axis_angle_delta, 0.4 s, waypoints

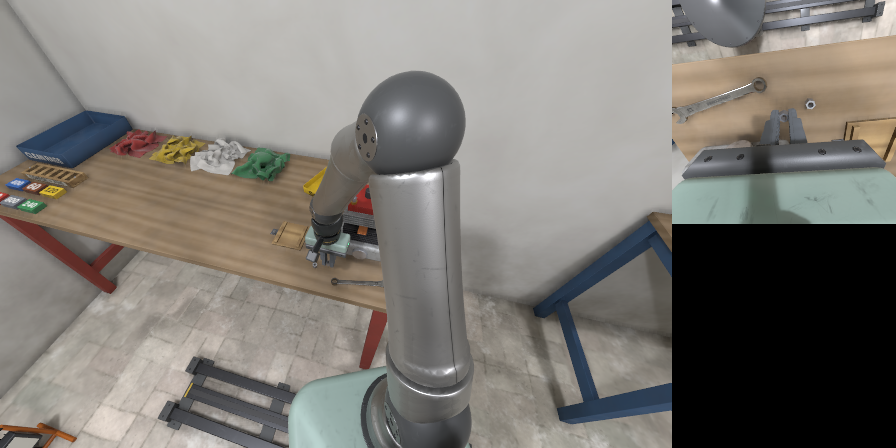R 436 86 33, 0 0 -100, 45 90 0, 12. Head -10 48. Camera 10 137 680, 65 -11 -75, -17 -99 0

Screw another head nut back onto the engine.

position: 0.1 -0.2 12.3; rotation: 0.01 0.01 1.00 24.0; gripper: 0.0
head: -0.1 0.0
